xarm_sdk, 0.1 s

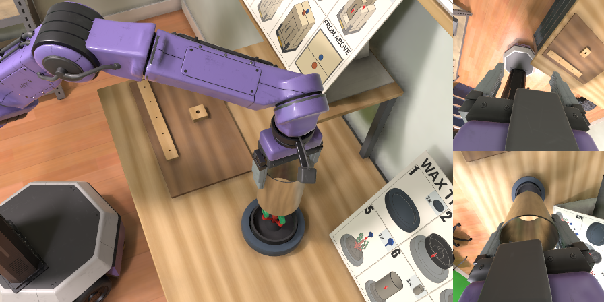R 371 -698 245, 0 0 -100, 92 -40 0, 89. L 462 -53 309, 0 0 -100, 0 -100 0, 94. Base. Camera -30 -946 1010, 39 39 -84, 71 -71 0
right.set_servo_cartesian([370.7, -698.5, 245.2, -179.9, -0.1, 66.4])
right.set_gripper_position(805)
left.set_servo_cartesian([462.0, -52.5, 309.0, -180.0, 0.0, 0.1])
left.set_gripper_position(850)
base.move(0.0, 0.0, 0.0)

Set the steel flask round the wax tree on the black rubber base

right.set_servo_cartesian([370.3, -697.6, 244.4, -179.9, -0.1, 66.3])
right.set_gripper_position(714)
left.set_servo_cartesian([461.5, -51.6, 309.3, -180.0, -0.1, 0.1])
base.move(0.1, 0.0, 0.0)
